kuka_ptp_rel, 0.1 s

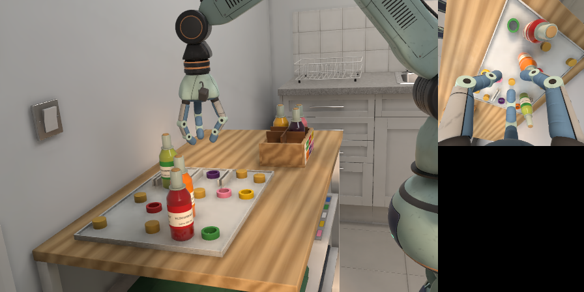R joints -13 24 89 -2 61 14, 517 113 219, 2 0 -100, 100 -1 2, 38, tips 0 -27 146, 23 14 147, -23 14 146. Torso joints 304. Base. Camera 127 1021 478, 34 -90 -28, -94 -34 -8

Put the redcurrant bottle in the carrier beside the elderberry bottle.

PTP_REL {A1 -2.16, A2 2.19, A3 -3.58, A4 -0.33, A5 1.91, A6 2.28}
GRIP(37.7)
